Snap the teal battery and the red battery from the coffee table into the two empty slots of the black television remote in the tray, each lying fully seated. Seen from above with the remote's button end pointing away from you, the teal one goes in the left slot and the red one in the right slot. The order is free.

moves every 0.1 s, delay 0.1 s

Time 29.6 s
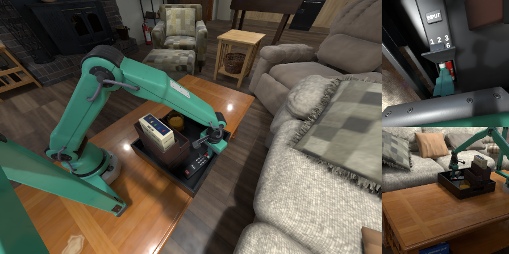C548 R525639329500600500432500573000

R498512499
hold
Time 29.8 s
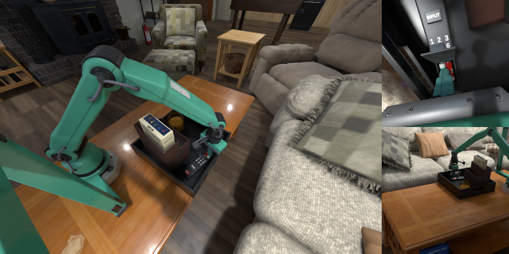C548 R524638329500600500432500573000

hold
hold
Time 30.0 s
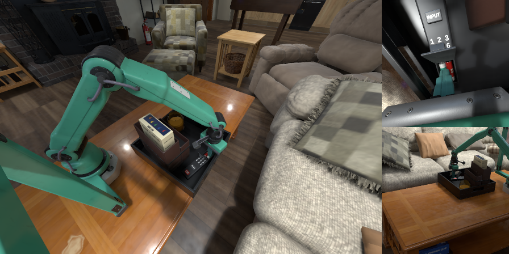C548 R524638329500600500432500573000

hold
R499503500
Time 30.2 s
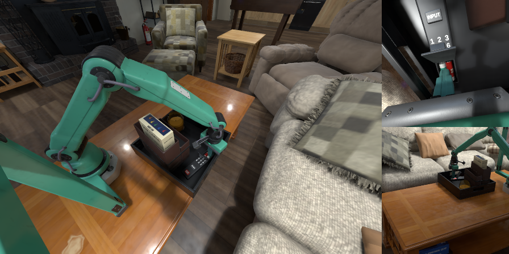C548 R524638329500600500432500573000

R501492500
R501477500
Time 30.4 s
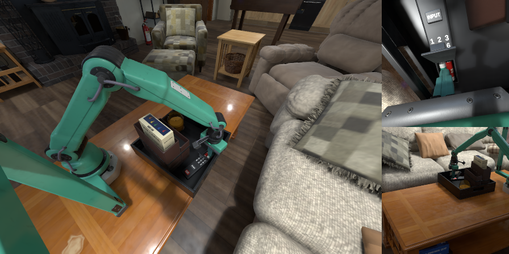C548 R525639329500600500432500573000

R501460500
R499447500500500497500
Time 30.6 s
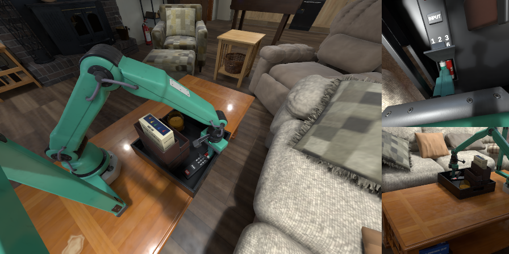C548 R525635329500600500432500573000

R497441500501500494540
R495441500501500491540
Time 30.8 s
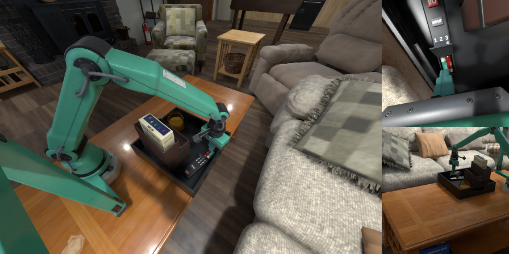C548 R525626329502600500432501573000

R493445499502500489540
R494455499501500491540
